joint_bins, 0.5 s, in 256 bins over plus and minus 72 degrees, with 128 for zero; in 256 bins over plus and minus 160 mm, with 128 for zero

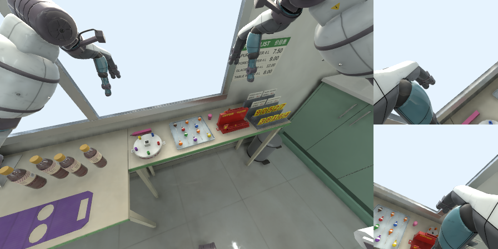R joints 92 63 -43 126 -110 100 -128, 601 -280 482, 0 0 -100, 100 0 0, 119, tips 21 -14 152, 30 130 154, 6 130 155. L joints 80 44 -36 115 51 -103 44, 705 226 410, 0 0 -100, -100 0 0, 119, tips 22 14 152, 30 -130 154, 6 -130 154. Torso joints 509. Base. Camera 175 -11 678, 67 -10 -74, -15 -99 0

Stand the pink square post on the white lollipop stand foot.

128 128 128 128 128 128 128 255 128 128 128 128 128 128 128 128 128 128 128 128 128 128 128 128 255 128 128 128 128 128 128 128 128 128 128 122 90 134
